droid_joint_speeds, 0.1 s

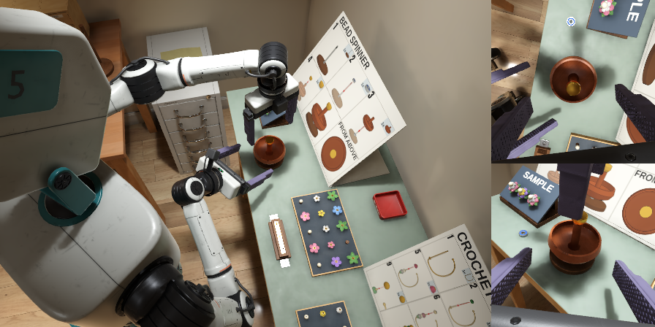R joints 12 7 -56 118 145 88 54, 472 -33 874, 84 -5 -54, -6 -100 0, 115. L joints 84 -7 -70 49 -108 102 -54, 547 -39 956, -1 0 -100, 96 -29 -1, 117. Torso joints 363. Base. Camera 73 -388 1813, 35 34 -87, 64 -76 -4

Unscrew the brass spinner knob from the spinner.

[0.05, 0.12, 0.04, -0.43, -0.07, -0.55, 0.35, 0.11, -0.14, 0.01, -0.06, 0.03, -0.06, -0.11, 0.01, 0.40, -0.009, 0.000, 0.000, 0.00]
